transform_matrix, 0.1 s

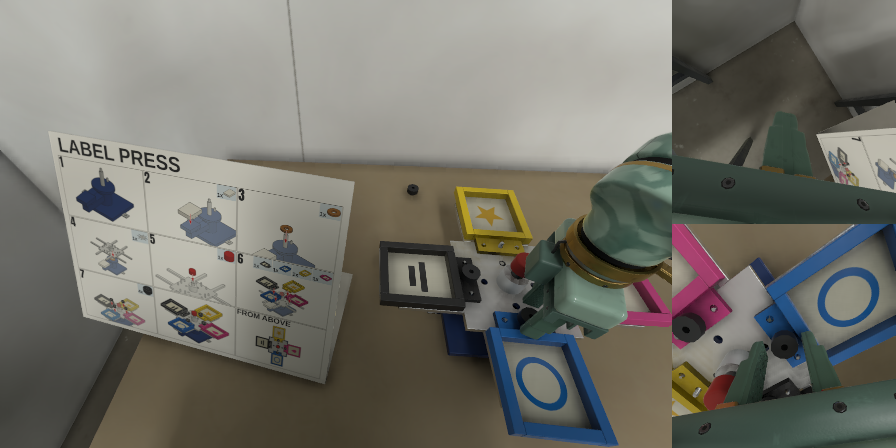R 351 -235 125, 0 0 -100, -93 37 0, 35. L 301 519 188, 30 30 -90, 71 -70 1, 0. Base. Head 4 49. Camera 167 5 492, 65 4 -76, 7 -100 0
right matrix: -0.372 -0.928 0.003 0.351 -0.928 0.372 0.001 -0.235 -0.002 -0.002 -1.000 0.125; gripper: 0.035
left matrix: 0.632 0.713 0.304 0.301 0.646 -0.701 0.302 0.519 0.428 0.006 -0.904 0.188; gripper: 0.000
base: 0.000 0.000 0.000
head: 0.066 0.857

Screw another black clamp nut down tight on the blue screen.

right matrix: 0.077 -0.997 0.002 0.350 -0.997 -0.077 0.002 -0.235 -0.002 -0.002 -1.000 0.125
left matrix: 0.632 0.713 0.304 0.302 0.646 -0.701 0.302 0.519 0.428 0.006 -0.904 0.188
